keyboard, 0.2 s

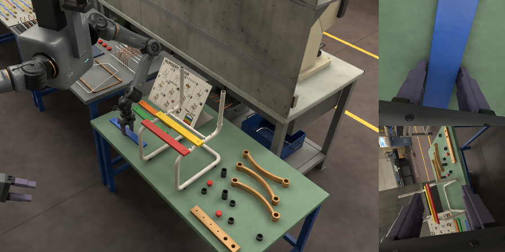R -549 1156 929, 88 43 19, -39 90 -21, 56. L -316 1578 1738, 0 100 0, 73 0 68, 45. Base. Camera 1593, 2 66 75, 100 -3 0

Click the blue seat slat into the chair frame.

L> x45
